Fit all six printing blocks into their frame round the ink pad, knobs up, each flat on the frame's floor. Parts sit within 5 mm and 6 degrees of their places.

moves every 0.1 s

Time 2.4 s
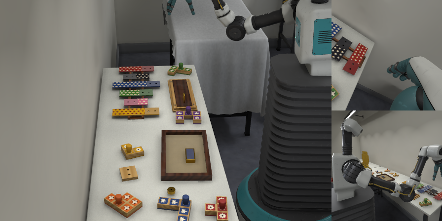C531 R515686791500600500400500505096t515488623i521606624m504606625r487607622l472604602e583700776

R501498499
hold
Ri501500500r500489501l500498501
Ri502500500m501500500r500458494l502476507
Ri502500500m502500500r502437467l506446496
Rm502500500r503450448l507439468
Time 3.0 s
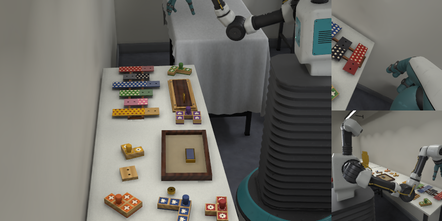C531 R515686791500600500400500505096t515488623i523605624m504606625r487577620l473589608e583700776

Rr502477457l505462455
Rl501489465
Rl500500486
Rt500501500i501499500m500499500r500501495l500501494
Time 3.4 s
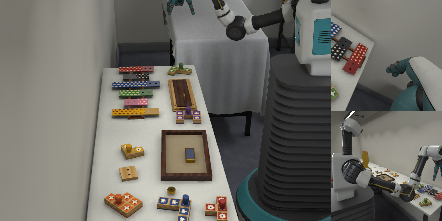C531 R515686791500600500400500505096t515488623i523606624m506606625r490539571l478538564e583700776

R502503497499502501500t500512501i500485501m500488500
R503510495497504501500i500485501
R504516493495506501500t500514501i500487500m500488500
R503517493494506502500t500512500i500489500m500488500
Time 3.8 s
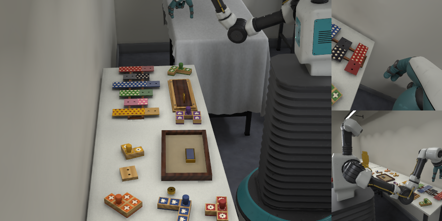C531 R516690789499600496401499510077t515500624i523590625m506594625r490540566l478539560e586705776

R503517493494506502500t500513500i500488500m500488500
R504517493494507502500t500513500i500488500m500488500
R504517492495507502500t500512500i500490500m500488500
R504518492495506502500t500509500i500495500m500490500
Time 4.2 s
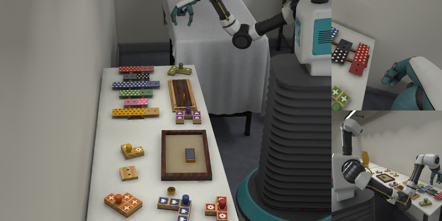C531 R517697787495599488402498519050t515514624i523577625m506581625r490540566l478539560e592712777

R504517492494506502500t500502500i500497500m500495500
R504517493494506502500t500502500m500497500
R504517493495506503500t500504499i500496499m500497499r500500499l501500499
R503518492495507503500t500500499i500499500m500499500r500500499
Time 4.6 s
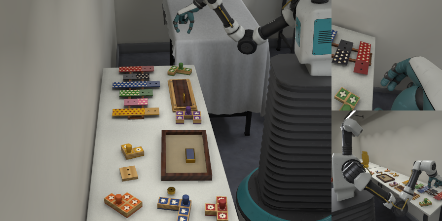C531 R518706784491598481404496528038t515520624i523573625m506573625r490540566l478539560e599720777

R503518492495507503500t500506499i500497500m500497499
R504518492495506503500t500499500i500501500m500501500r500500501
R504517493495506503500t500499501i500501500
R504517493495507503500
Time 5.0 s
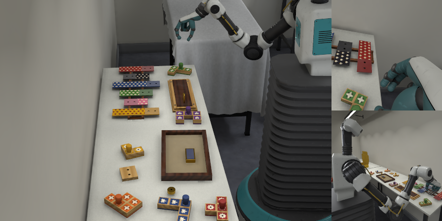C531 R519715780483595474408494539034t515522624i523571625m506572625r490540566l479539559e607727775

R504517492495507503500
R504518492495506504500
R504518492495506504500
R504518492496506504500
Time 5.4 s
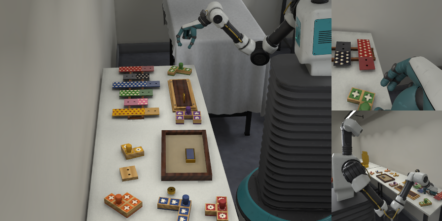C531 R520723777475592469413493549036t515521625i523572625m506572625r490540566l479539559e615733772

R504517493496506503500
R503516494496505503500
R502511495498504502500
hold
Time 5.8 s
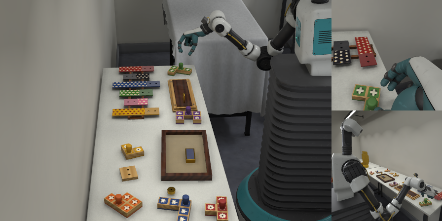C531 R520731775469589466417492556036t515521625i523572625m506572625r490540566l479539559e621737767

R501499499
hold
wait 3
R501497498
R501496498
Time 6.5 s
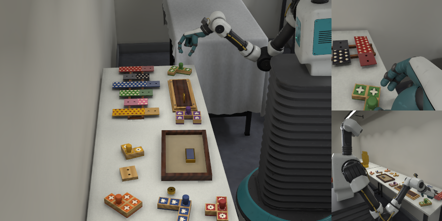C531 R521731775469589467417492556036t515521625i523572625m506572625r490540566l479539559e621737767

R501497498
hold
hold
R494508494499499501500
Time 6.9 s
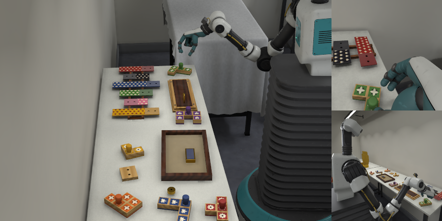C531 R521730774469589467417492556036t515521625i523572625m506572625r490540566l479539559e621737766

R487518491
R489524492
R494524495
R498522497
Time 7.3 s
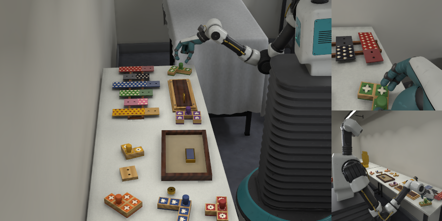C531 R516739772469588465417492555036t515521625i523572625m506572625r490540566l479539559e621739761

R500517499
R501509499
R501502499
hold
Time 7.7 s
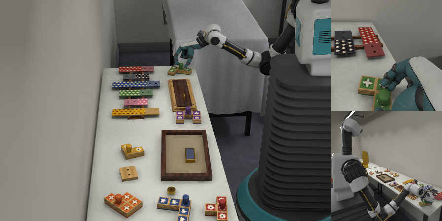C531 R516745771468588465417492555036t515521625i523572625m506572625r490540566l479539559e623740760

hold
Rt500506500i500496500m500496500
hold
Rt500506500i500496500m500496500
Rt500505500i500496500m500496500
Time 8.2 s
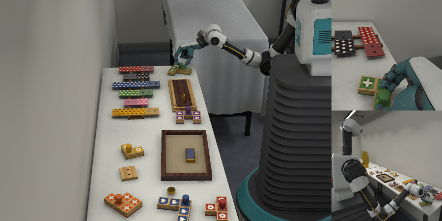C531 R516746771468588465417492555028t515526625i523568625m506569625r490540566l479539559e623740760

Rt500505500i500496500m500496500
Rt500505500i500496500m500496500
Rt500504500i500496500m500496500
Rt500505500i500495500m500496500
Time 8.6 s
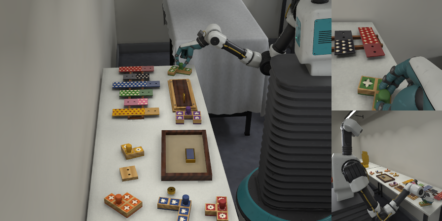C531 R516745771468588465417492555017t515531625i524563626m506563625r490540566l479539559e623740760

Rt500502499i500499500m501500500
Rt500507498i500498499m500498499r500500498
Rt501513496i499496498m500496498r500500497l500500498
Rt501515495i499494498m499494497
Rr500500497l501500497
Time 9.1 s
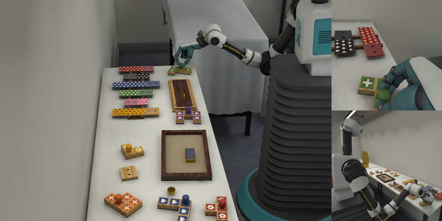C531 R516745771468588465417492555015t515534624i524563625m506564625r490540564l479539558e623740760

Ri499493498m500493498r500500497
R501496499r500500497l501501498
R501489499r500500497l500500498
R501480499
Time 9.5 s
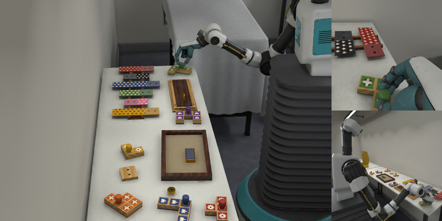C531 R516744771468588465417492555014t515534624i524563625m506564625r490540561l479540555e622740760

R501468501500501500500m500493497r500501497l500500498
R501460503500504500500
R502460507500509500500
R503469511500514500500r500501498l500501498
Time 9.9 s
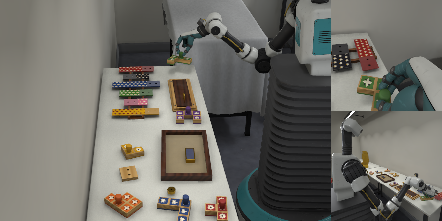C531 R516729773466588468421492561014t515534624i524563625m506563625r490541558l479540553e616737761

R503480513500517500500
R503490514500518500500
R503495514500518500500r499501499l500501499
R503496514501518500500
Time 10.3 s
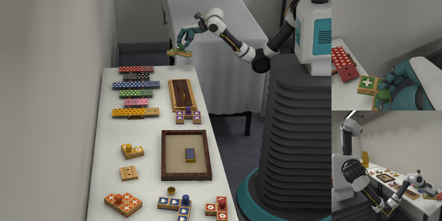C531 R517724780458588477440492579014t515534624i524563625m506563625r490542556l478541551e612736757

R503497514501518500500
R503497514500518500500
R502496514500518500500
R502495514500518500500
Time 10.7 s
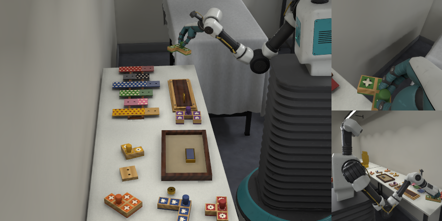C531 R517724786454588488460492591014t515534624i524563625m506563625r490542556l478541551e609734754

R502496514500518500500
R502496514501518500500
R503496514501518500500
R502496513500518500500
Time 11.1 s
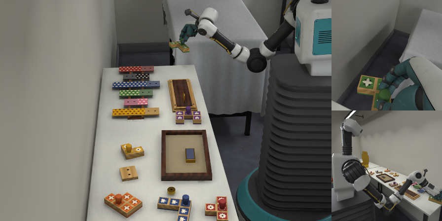C531 R518723794453588501486492599014t515534624i524563625m506563625r490542556l478541551e605732753

R502495514500519500500
R502495514500518500500
R502496514500518500500
R502496514500518500500
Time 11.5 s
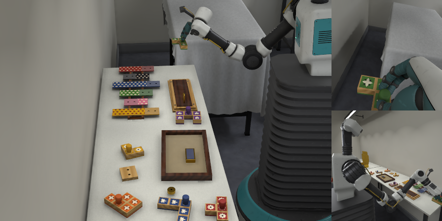C531 R519722801455588515517492598014t515534624i524563625m506563625r490542556l478541551e599728753

R502496513501517500500t502513496i499493498r500501500
R502496512501515500500
R502496510500512500500
R501496506500509500500
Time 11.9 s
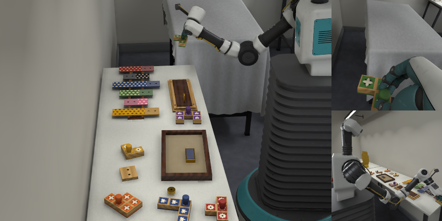C531 R519721808460588525539492592014t516534624i524563625m506563625r490543556l478541551e595724755

R501497503500505500500
hold
hold
hold
B500501500
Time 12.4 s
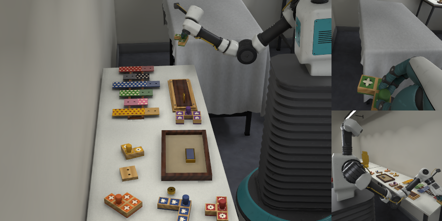C531 R520721809461588526543492590014t516534624i524563625m506563625r490543556l478541551e594722755

B500505501
B500512502
B500518503
B500524504
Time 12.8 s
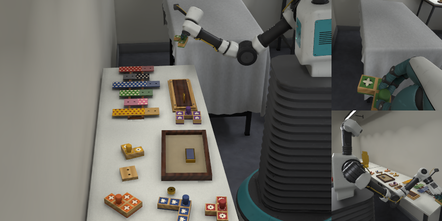C531 R519721804461588526542492590014t516534624i524563625m506563625r490543556l478541551e593722750

B500529505
B500534505
B500540506
B500545507
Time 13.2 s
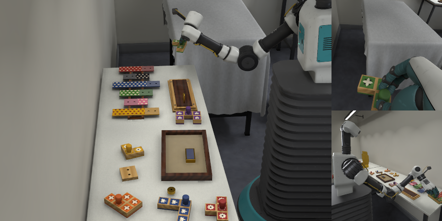C531 R516721786460588525541492591014t516534624i524563625m506563625r490543556l478541551e592722734

B500549508
B500554508
B500558509
B500561510
